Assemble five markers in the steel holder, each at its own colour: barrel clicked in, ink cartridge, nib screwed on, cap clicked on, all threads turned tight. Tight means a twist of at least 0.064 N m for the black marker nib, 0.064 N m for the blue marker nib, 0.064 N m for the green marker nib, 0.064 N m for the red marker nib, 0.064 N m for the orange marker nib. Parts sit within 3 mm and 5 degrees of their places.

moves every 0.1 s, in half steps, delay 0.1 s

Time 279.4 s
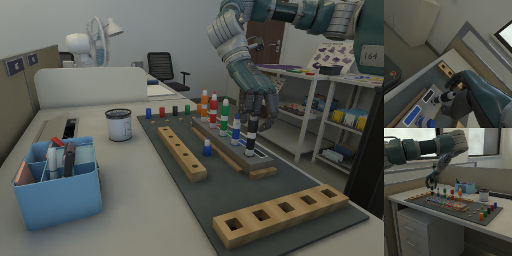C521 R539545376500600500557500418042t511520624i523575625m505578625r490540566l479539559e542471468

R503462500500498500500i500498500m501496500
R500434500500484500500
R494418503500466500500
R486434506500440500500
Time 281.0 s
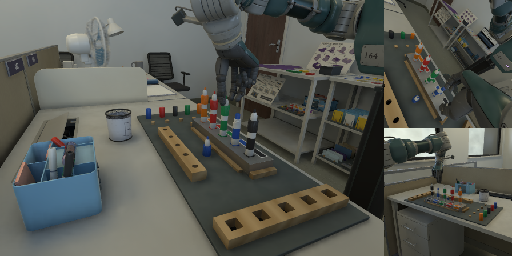C521 R523534384500600500557500582038t514520624i524573625m507573625r490540566l479539559e544468432

R474510514501406501500
R476512513501406501500
R476516513501406501500
R477538511501410501500
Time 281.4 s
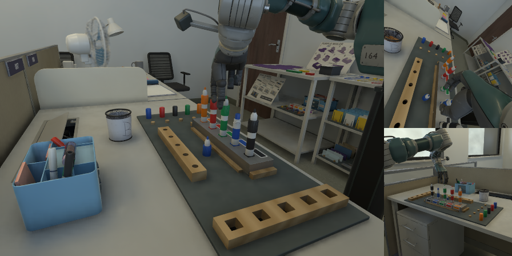C521 R517536387500600500493500600038t514520624i524573625m507573625r490540566l479539559e544464435

R480560508501420501500
R489572506500446500500
R494570503500472500500
R500556500
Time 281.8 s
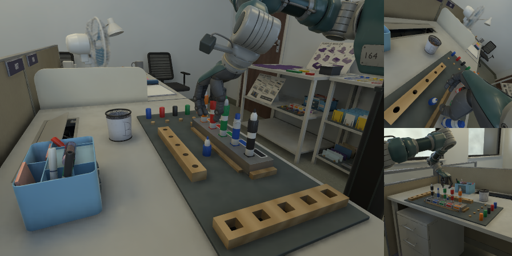C521 R513547389500600500441500581038t514520624i524573625m507573625r490540566l479539559e543466442

R503536497
R504516499499500501500
R503506500
hold
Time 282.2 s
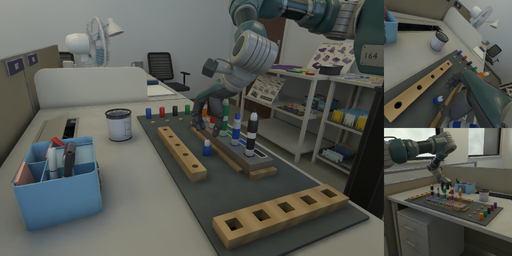C521 R513556389500600500438500578038t514520624i524573625m507573625r490540566l479539559e542470441

hold
hold
R503508500
R504518501
R504528501
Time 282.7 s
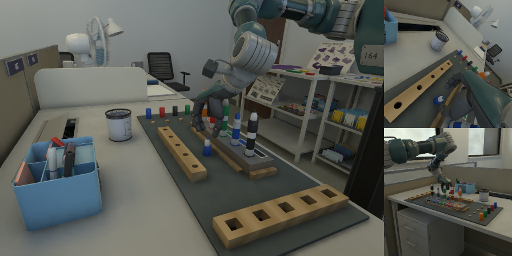C521 R513557389500600500438500578038t514520624i524573625m507573625r490540566l479539559e542471441

R503532500
R501538499
R501538499
R503530500
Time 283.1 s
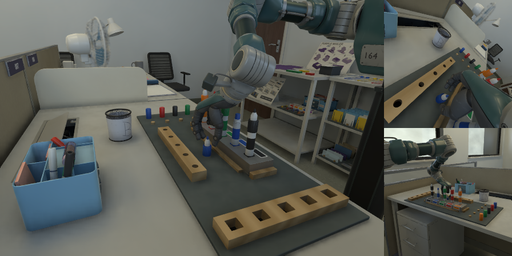C521 R513564390500600500438500578038t514520624i524573625m507573625r490540566l479539559e541475440

R503522500
hold
hold
hold
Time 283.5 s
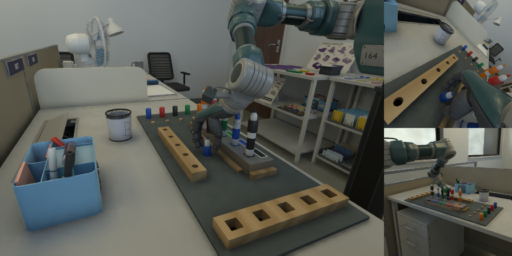C521 R513569390500600500438500578038t514520624i524573625m507573625r490540566l479539559e541478439

R503500500
Rt501506500i498497500m498496501
Rt501508501i499496501
Rt501509500i499494499m498492497
Rt501509500i500492498m499492497
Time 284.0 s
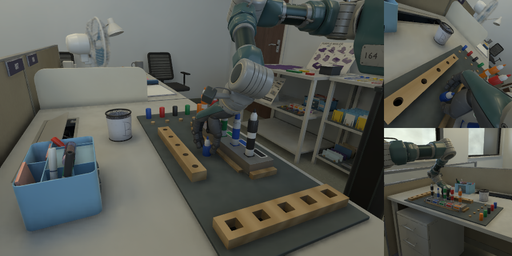C521 R513569390500600500438500578029t515526625i522570626m505570626r490540566l479539559e541478439

Rt501510499i499492498m499492497
Rt501510499m500494498
Rt501511498i499495499m500494498
Rt500513497i500494499m500493497
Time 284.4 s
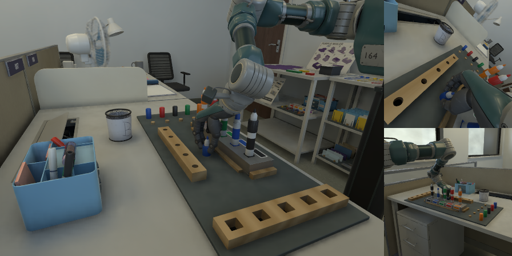C521 R513569390500600500438500578016t516532625i522564624m504563623r490540566l479539559e541478439

Rt499515496
hold
Rt498516496m501494498
Rt498516496
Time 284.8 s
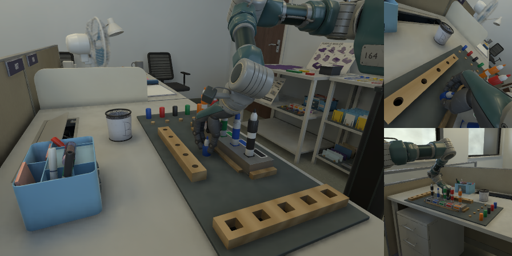C521 R513569390500600500438500578015t516533625i522564624m503563622r490540566l479539559e541478439

hold
R503496500
R503478500
R501454499
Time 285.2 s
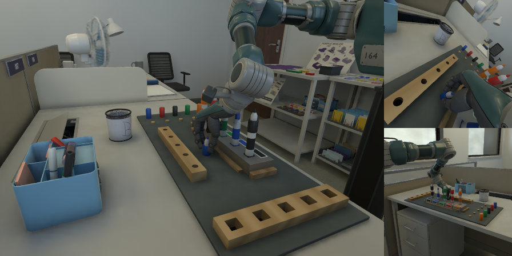C521 R513568390500600500438500578015t514533626i523564624m503564623r490540566l479539559e541478439

R504426499500496500500
R510408499501486499500
R518406499503462500500
R528416500501438501500
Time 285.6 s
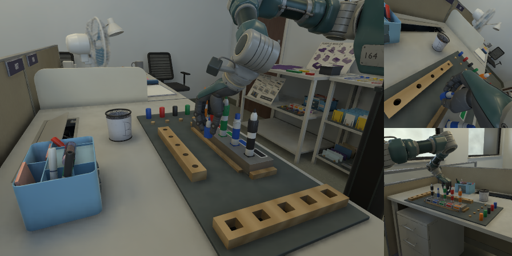C521 R514552390500600500432500573015t514533626i523564624m503564623r490540566l479539559e542469443

R538436502500420500500
R541454502500410500500
R541466502501406499500
R542468500501406499500
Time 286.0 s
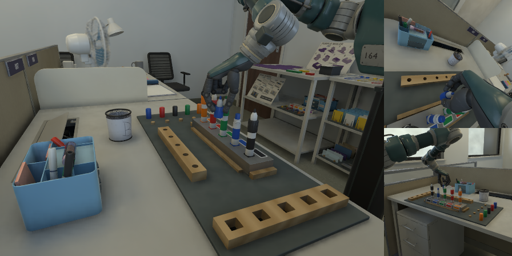C521 R521540390500600500403500523015t514533626i523564624m503564623r490540566l479539559e544458457

R542468500500408500500
R542470500500410500500e522490588
R538478502500418500500e522496576
R531490500500430500500e518502561
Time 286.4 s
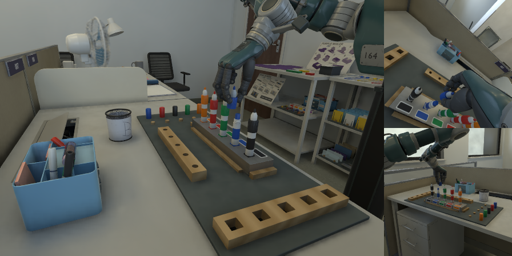C521 R530534390500600500409500459015t514533626i523564624m503564623r490540566l479539559e547454475

R520508500500456500500e508512534
R510518499500480500500
R504518499
R501508499
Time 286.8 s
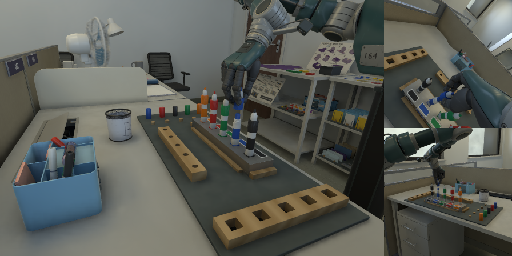C521 R533535390500600500424500435015t514533626i523564624m503564623r490540566l479539559e549456483

R503502500
hold
hold
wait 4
R503504500501500496500
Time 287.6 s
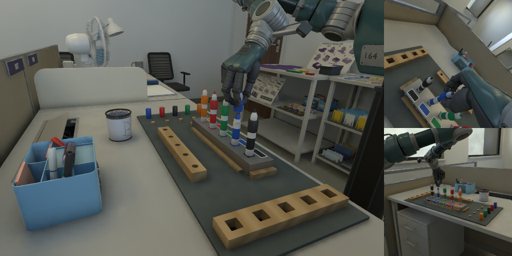C521 R533536390500600500424500435015t514533626i523564624m503564623r490540566l479539559e549456483

R503508500501500493500
R503510500501500493500
R504510499
R504512499
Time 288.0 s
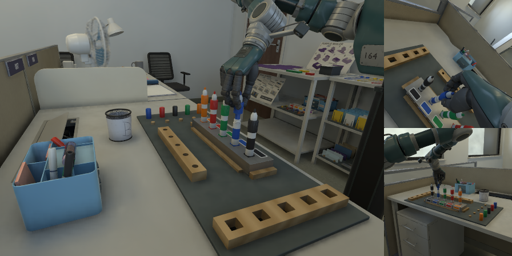C521 R533538391504600501424504436015t514533626i523564624m503564623r490540566l479539559e549457483

R503512500
R503514500
R501518499
R501518499
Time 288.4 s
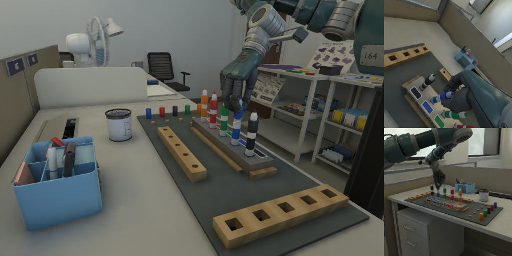C521 R533541391504600501424504436015t514533626i523564624m503564623r490540566l479539559e548458482

R501514499500504500500
R503506497500528500500
R504506499500556500500
R503506497500586500500e481500432
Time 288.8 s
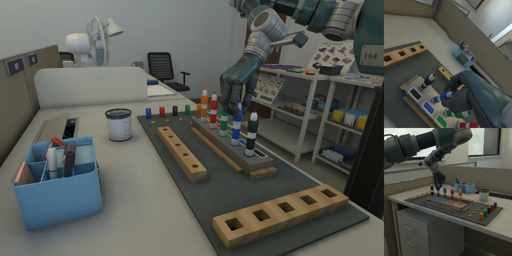C521 R533543390504600500416504446015t514534625i523564624m503564623r490540566l479539559e547460480

R503504497500608500500
R504504496500618500500
R503504497500618500500e489508395
R503504497500618500500
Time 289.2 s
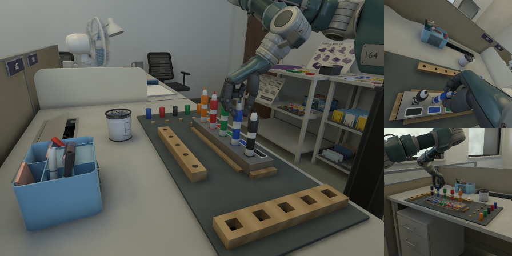C521 R533543390504600497402504518015t513534625i523563624m503564623r490540566l479539559e543460464

R503504500500620500500
R503504500501620499500
R503504500501618499500e505510434
R503504500501618499500
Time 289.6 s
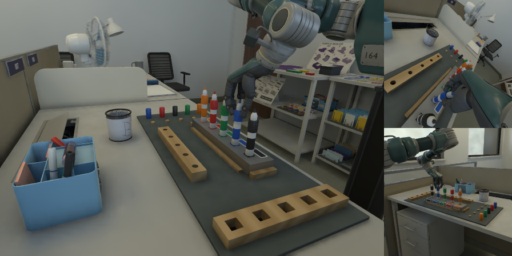C521 R532543390500600495448504586015t513534625i523563624m503564623r490540566l479539559e542464447

R503502500500620500500
R504504501500620500500
R503504503500618500500
R503504503499618499500
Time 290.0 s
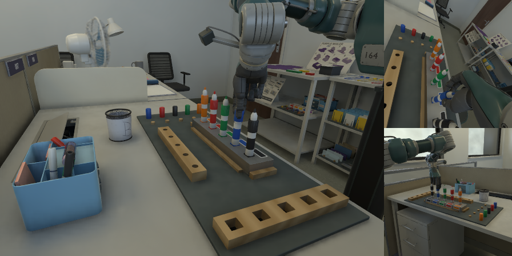C521 R532543390496600497530503595015t513534625i523563624m503564623r490540566l479539559e542468440

R503504503499618499500
R504502501499620499500
R504504501499620499500
R504504501499620499500
